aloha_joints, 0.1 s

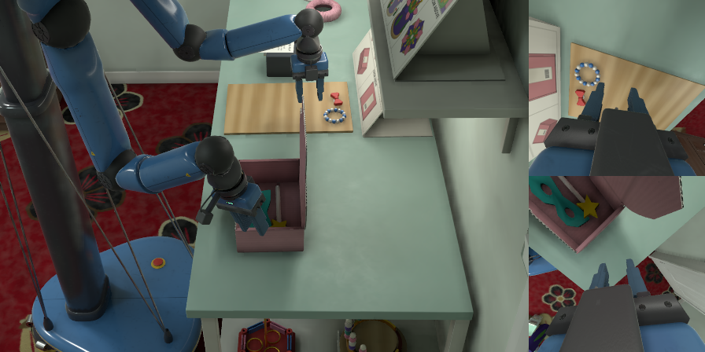R joints 32 6 121 14 -114 -85, 442 -385 160, 30 8 -95, 83 -51 22, 35. L joints -5 25 84 0 -108 -78, 581 168 100, 2 0 -100, -99 -11 -2, 45. Torso joints 726. Base. Camera 511 -1486 1279, -3 75 -66, 100 1 -3
[-0.094, 0.436, 1.461, 0.000, -1.879, -1.367, 0.47, 0.564, 0.099, 2.111, 0.250, -1.983, -1.488, 0.37, 0.726, 0.000, 0.000, 0.000]

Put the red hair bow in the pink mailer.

[-0.002, 0.546, 1.268, 0.001, -1.800, -1.446, 0.47, 0.564, 0.099, 2.110, 0.250, -1.983, -1.488, 0.37, 0.726, 0.000, 0.000, 0.000]
